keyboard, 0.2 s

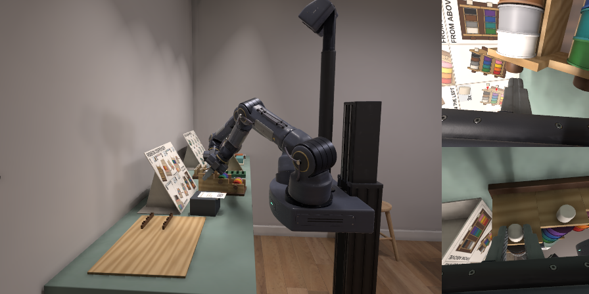R -58 344 1647, -11 70 -70, 99 0 -16, 23. L -82 348 1469, -64 76 10, 75 65 -12, 0. Base. Camera 444, 0 13 99, 100 0 0

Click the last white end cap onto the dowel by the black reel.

R> w1 x23 L> s1
